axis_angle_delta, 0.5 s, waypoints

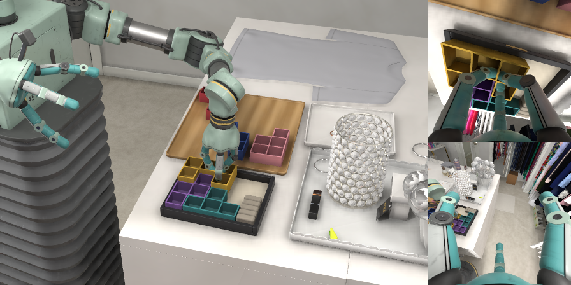R 407 -265 440, 88 26 -39, 13 -93 -33, 142, tips 0 -82 147, 71 41 147, -71 41 147. L 523 105 49, -4 -6 -100, 62 78 -7, 4, tips 0 4 144, 12 -5 146, -11 -5 146. Base. Camera 1025 -1025 1059, -33 73 -59, 91 41 -1

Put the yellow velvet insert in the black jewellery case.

right position: 0.0 0.0 0.0
left position: -0.1 0.2 -1.3; gripper: 0.0; thumb: -0.1 -0.5 -0.2; index: -1.5 0.5 -0.8; middle: 1.7 0.5 -1.0
base: 0.0 0.0 0.0
